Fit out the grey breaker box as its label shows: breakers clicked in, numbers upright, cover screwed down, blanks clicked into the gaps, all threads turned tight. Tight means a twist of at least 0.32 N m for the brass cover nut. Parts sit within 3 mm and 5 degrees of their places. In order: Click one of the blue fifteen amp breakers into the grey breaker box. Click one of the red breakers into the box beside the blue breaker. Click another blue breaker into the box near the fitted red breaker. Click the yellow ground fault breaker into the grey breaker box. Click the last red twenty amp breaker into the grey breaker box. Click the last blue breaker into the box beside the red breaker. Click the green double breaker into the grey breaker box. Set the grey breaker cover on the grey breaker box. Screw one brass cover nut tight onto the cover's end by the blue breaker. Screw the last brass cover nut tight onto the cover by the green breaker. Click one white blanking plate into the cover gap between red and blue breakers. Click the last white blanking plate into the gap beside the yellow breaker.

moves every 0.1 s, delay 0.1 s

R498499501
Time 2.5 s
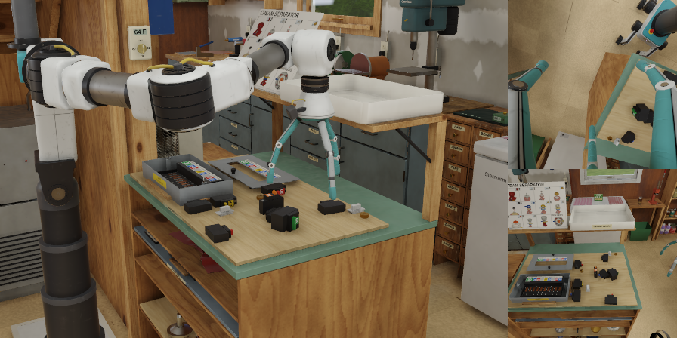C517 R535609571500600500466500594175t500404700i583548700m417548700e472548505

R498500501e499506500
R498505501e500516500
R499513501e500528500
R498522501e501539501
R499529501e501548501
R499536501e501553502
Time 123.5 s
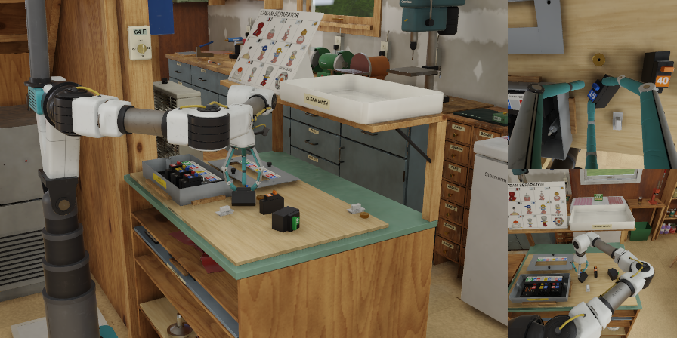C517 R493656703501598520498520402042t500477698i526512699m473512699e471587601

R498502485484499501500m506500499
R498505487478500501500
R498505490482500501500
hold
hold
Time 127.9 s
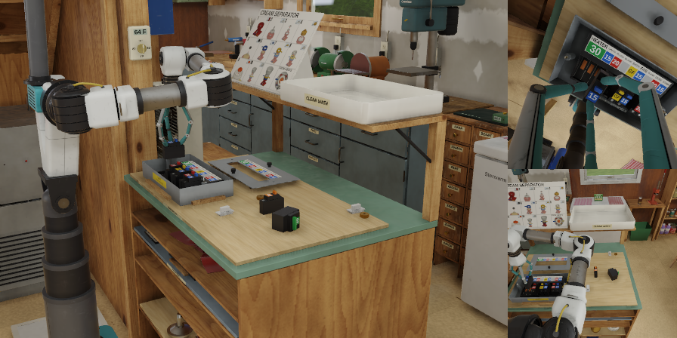C517 R430637761495600505548507412035t500483697i526509699m474510699e473575678

R498540500e503519496
R500535498
R499527498
R499519499
R499514499
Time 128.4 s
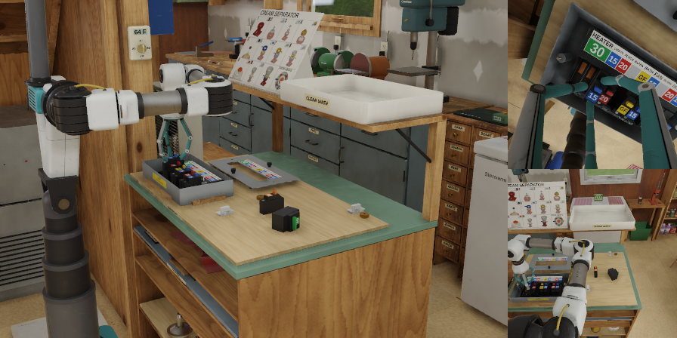C517 R430650761495600506548508413035t500483697i526509699m474510699e474580677

R499512500
R499513500
R498512500
R498510500
R498511500
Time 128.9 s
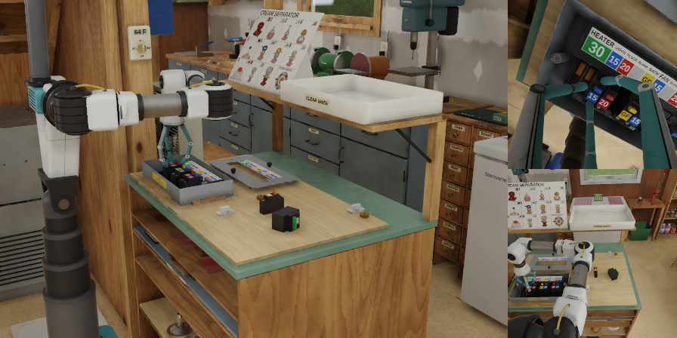C517 R430654760495600506548508413035t500483697i526508698m474509698e474583677

R499512501
R499512501m514498498
R499512501
hold
hold
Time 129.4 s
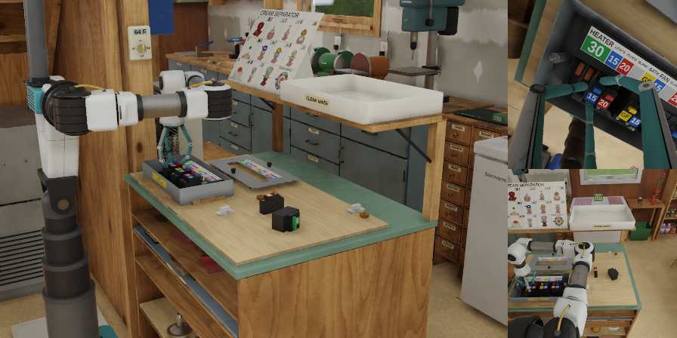C517 R430654760496600506548508413035t500483697i525508697m473508697e474583677

hold
hold
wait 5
R498503501i486498498m515497498
R498496501t500497501i490500499m511499499
R498494502t500489502i498505501m503504501
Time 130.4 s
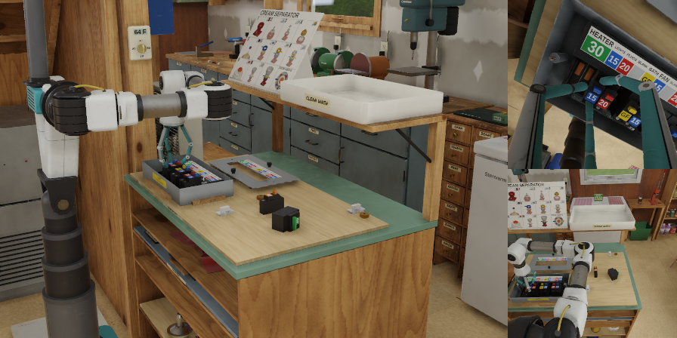C517 R430654760496600506548507413035t500483697i525508697m473508698e473583678

R498494501t500483503i504508502m497508502
Rt500486502i505509502m496508501
Ri505508501m497507500
Ri502503500m498503500
hold
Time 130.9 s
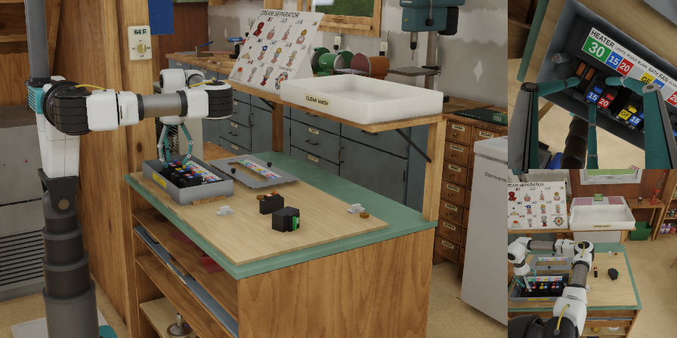C517 R430653760495600506548508413059t500465700i531519700m469518699e474582677

Ri500499500m500499500
hold
R498499501500501500500
hold
R499491500t500499500i501500500
R501477498500502500500
R509466489500507501500
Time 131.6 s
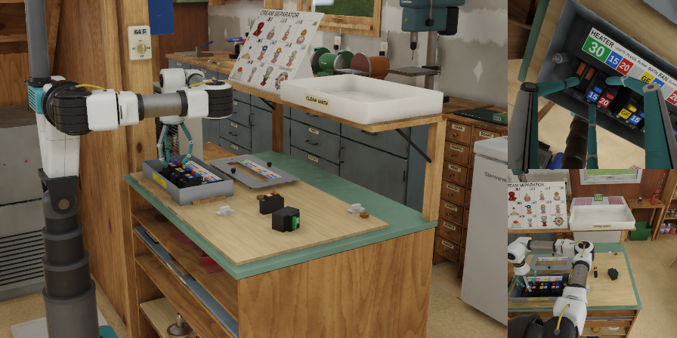C517 R430651760495600506547508412059t500464700i531518700m469518699e474581677

R520463475499516502500
R534470459499527503500
R545482446499536504500
R552491438498541504500m500501500
R555496434498543505500
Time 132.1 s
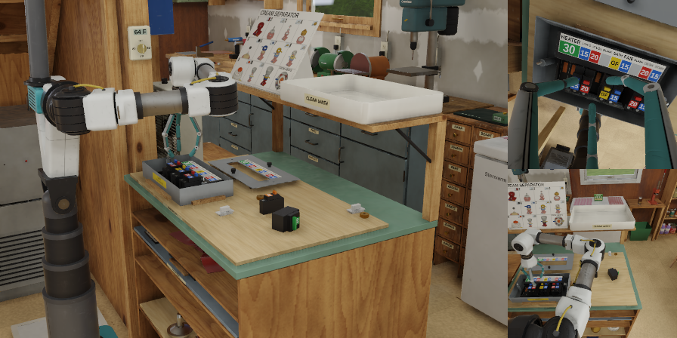C517 R443641746494599508516509402060t500464700i532518700m469518699e479577658

R555498433497544505500
R556499433497545505500
R556499433497545505500e492501421
R556500433497545506500
R556499433496545506500
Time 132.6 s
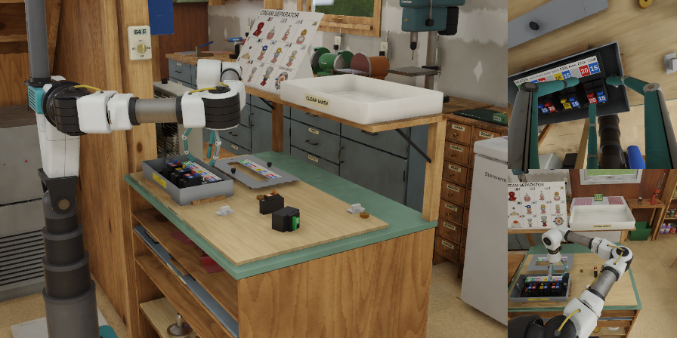C517 R465641721491599509458505410060t500464700i532518700m469518699e479579627

R556500433496545506500
R556499433496544506500
R556499433496544506500
R556499432496544506500
R556499432495545506500
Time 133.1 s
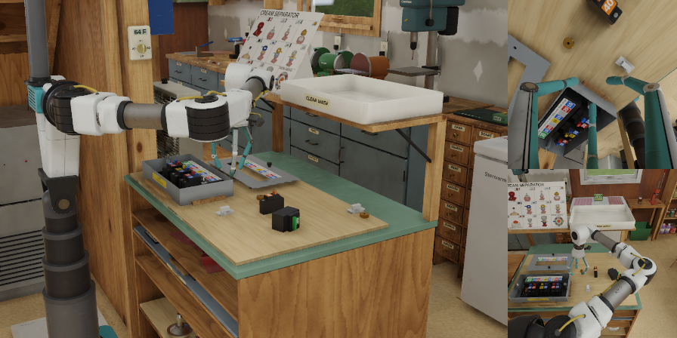C517 R485641698488599510417496444060t500464700i532518700m469518699e474580607

R556499433495545506500e481500464
R556499433495545506500e483497470
R557499433495544506500
R557499433495544507500
R556499433495544507500
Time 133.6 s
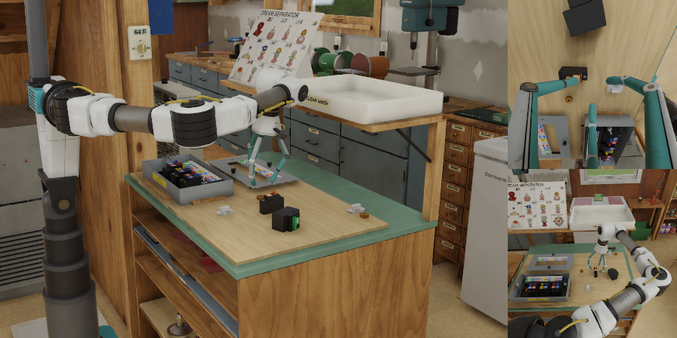C517 R510641671486598512401485506060t500464700i532518700m469518699e466580592

R556498433494544507500
R552500436494542506500
R547503442494538506500
R536510455496529504500
R523518470497519503500
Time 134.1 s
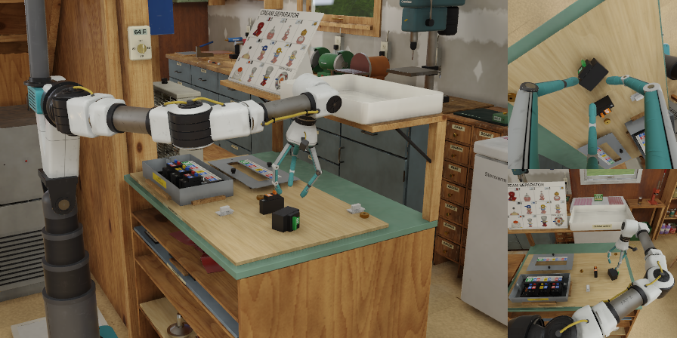C517 R529642649483598514418479553060t500464700i532518700m469518699e466580591

R512520484498511501500
hold
R501507499
hold
hold
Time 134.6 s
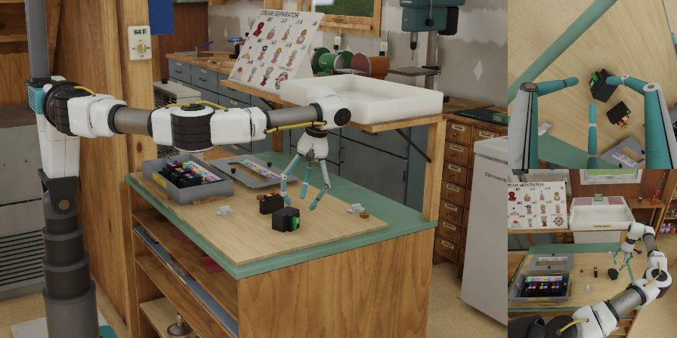C517 R534647644483598514426478564060t500464700i532518700m469518699e466582593

R498499501
hold
R498505500
R498515499500499499500
R498528499
R498539500
R497539502t500503500i497499500m502498500
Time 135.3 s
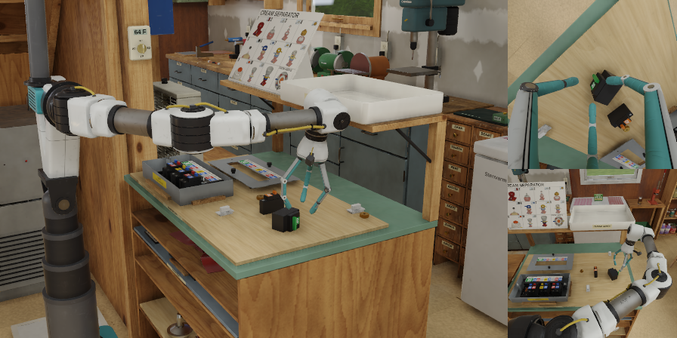C517 R535653643484598514425479563060t500464700i532518700m469518699e466584592

R495530504t500505499i494497499m506496499
R493517505t500502500i498499500m502499500
R492507506
R492502505t500504500i496498500m499500500
R494500504t500505500i496498500
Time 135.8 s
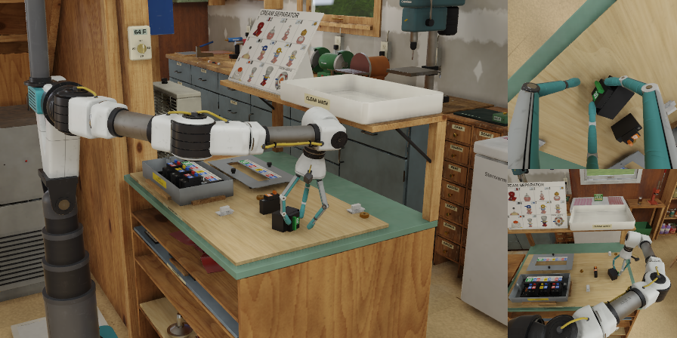C517 R533663645484598514425479563053t500467700i529516699m472517699e466587591

Rt500505500i496498500
R497498502t500501500m504499500
Rt500502499i495498499m506498499
Rt500503499i494497499m508497499
R497495501
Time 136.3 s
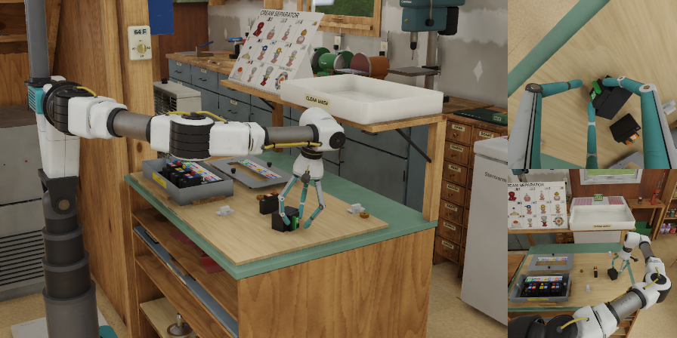C517 R532663645484598514425479563046t500473699i526513699m472514699e465587591

R498490501
R498484501i494499499
R498479501e501491501
R495479503497500497500
R489482508492500492500
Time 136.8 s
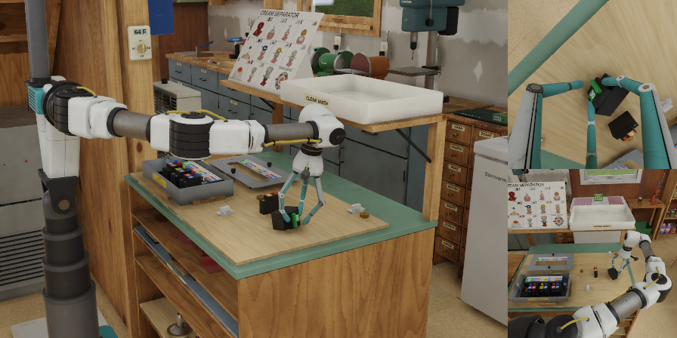C517 R532660646484598514425479563043t500475698i526512700m472513699e465586591

R483487514487500486500
R478491518484500483500
R477495520485500483500
R478498519489500487500
R480503518495500494500
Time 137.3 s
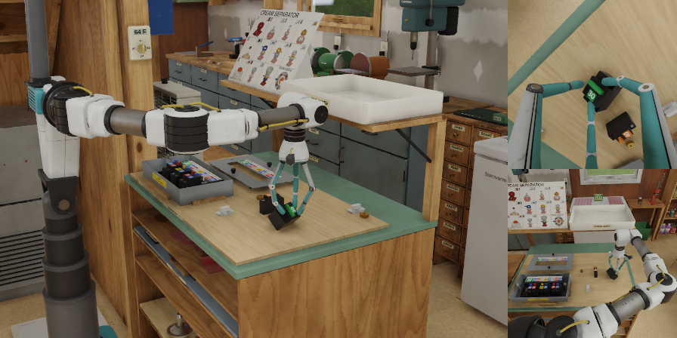C517 R528655649500600499424501565043t500475698i526512699m472513699e463581587

R482508516502500502500
R485510513506500507500
hold
R496507503
hold
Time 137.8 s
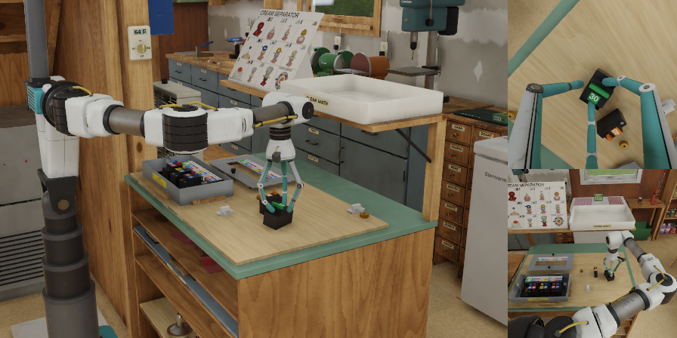C517 R521657655501600499424501565044t500475698i526514699m473514699e463582587

hold
hold
R499500500t500502499i492496498m508496498
Rt500507499i486492497m514493497
R498499500t500510497i481490494m518490495
Ri481491495m518491495
